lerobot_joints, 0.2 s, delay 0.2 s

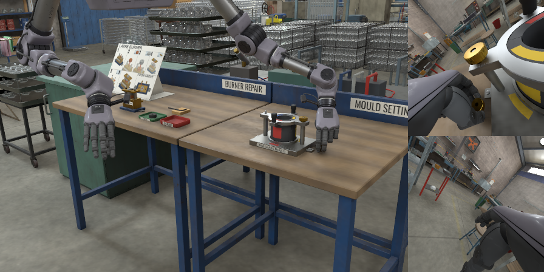R joints -42 12 130 150 45 -130, 282 -264 142, 26 -14 -95, 87 -40 30, 96, tips 15 -12 123, 26 105 124, 5 106 125, -16 106 122, -40 102 103. L joints 17 29 49 69 -63 -86, 447 452 15, 0 0 -100, -64 77 0, 24, tips 15 -28 124, 22 -67 125, 5 -66 125, -11 -40 66, -27 -38 59. Torso joints 627. Base. Camera 1282 -689 552, -75 57 -33, 61 79 -4
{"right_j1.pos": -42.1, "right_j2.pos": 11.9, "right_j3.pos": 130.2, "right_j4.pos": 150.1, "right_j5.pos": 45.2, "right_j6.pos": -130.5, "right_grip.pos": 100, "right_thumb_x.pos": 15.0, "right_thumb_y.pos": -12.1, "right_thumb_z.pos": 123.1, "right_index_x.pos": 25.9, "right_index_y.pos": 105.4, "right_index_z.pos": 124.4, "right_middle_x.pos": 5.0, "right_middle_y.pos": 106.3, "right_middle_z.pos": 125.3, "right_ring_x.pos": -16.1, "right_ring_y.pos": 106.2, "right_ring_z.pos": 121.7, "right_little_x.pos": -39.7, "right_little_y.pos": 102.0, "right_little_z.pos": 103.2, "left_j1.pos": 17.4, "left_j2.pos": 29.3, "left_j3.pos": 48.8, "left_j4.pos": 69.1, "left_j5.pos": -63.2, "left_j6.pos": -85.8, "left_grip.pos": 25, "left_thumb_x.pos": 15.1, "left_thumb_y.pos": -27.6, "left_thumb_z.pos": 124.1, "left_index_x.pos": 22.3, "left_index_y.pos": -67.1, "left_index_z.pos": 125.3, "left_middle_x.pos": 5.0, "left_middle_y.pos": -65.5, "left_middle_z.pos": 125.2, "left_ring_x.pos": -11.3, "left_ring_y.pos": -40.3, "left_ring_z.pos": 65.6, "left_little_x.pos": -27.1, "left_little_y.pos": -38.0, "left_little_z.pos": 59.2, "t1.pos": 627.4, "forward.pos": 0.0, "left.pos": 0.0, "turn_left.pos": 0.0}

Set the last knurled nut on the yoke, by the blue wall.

{"right_j1.pos": -42.1, "right_j2.pos": 11.9, "right_j3.pos": 130.2, "right_j4.pos": 150.1, "right_j5.pos": 45.2, "right_j6.pos": -130.4, "right_grip.pos": 100, "right_thumb_x.pos": 15.0, "right_thumb_y.pos": -12.0, "right_thumb_z.pos": 123.1, "right_index_x.pos": 25.9, "right_index_y.pos": 105.4, "right_index_z.pos": 124.4, "right_middle_x.pos": 5.0, "right_middle_y.pos": 106.3, "right_middle_z.pos": 125.3, "right_ring_x.pos": -16.1, "right_ring_y.pos": 106.2, "right_ring_z.pos": 121.8, "right_little_x.pos": -39.7, "right_little_y.pos": 102.0, "right_little_z.pos": 103.2, "left_j1.pos": 15.0, "left_j2.pos": 30.3, "left_j3.pos": 54.2, "left_j4.pos": 69.0, "left_j5.pos": -64.1, "left_j6.pos": -82.1, "left_grip.pos": 7, "left_thumb_x.pos": 17.5, "left_thumb_y.pos": -53.2, "left_thumb_z.pos": 115.0, "left_index_x.pos": 21.2, "left_index_y.pos": -54.2, "left_index_z.pos": 121.3, "left_middle_x.pos": 5.0, "left_middle_y.pos": -52.9, "left_middle_z.pos": 120.1, "left_ring_x.pos": -11.4, "left_ring_y.pos": -40.4, "left_ring_z.pos": 61.3, "left_little_x.pos": -27.1, "left_little_y.pos": -38.0, "left_little_z.pos": 55.9, "t1.pos": 627.4, "forward.pos": 0.0, "left.pos": 0.2, "turn_left.pos": 0.0}
